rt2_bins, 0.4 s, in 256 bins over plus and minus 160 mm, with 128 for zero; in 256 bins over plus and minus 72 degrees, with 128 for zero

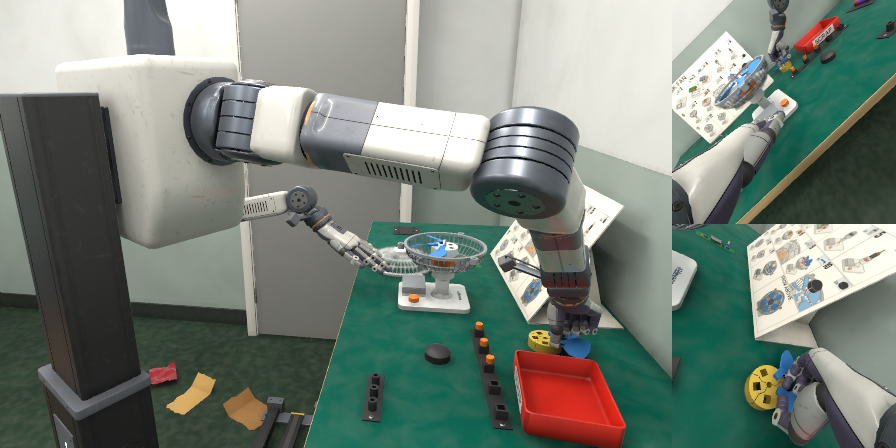R 521 -536 885, 0 1 -100, 100 -4 -1, 2, tips 17 33 106, 19 56 108, 7 43 72, -10 40 64, -21 39 58. L 475 -44 907, 3 -8 -100, -37 93 -9, 29, tips 56 -104 74, 26 -141 100, 4 -153 102, -18 -145 97, -40 -122 85. Base. Camera -334 -716 1356, 72 63 -29, 65 -76 -1

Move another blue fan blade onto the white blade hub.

0 128 128 149 128 128 128 255 129 130 127 129 125 127 128 128 126 128 128 125 128 129 126 128 128 128 128 128 128 178 128 128 128 128 128 128 128 128 128 128 128 128 128 128 128 128 128 128
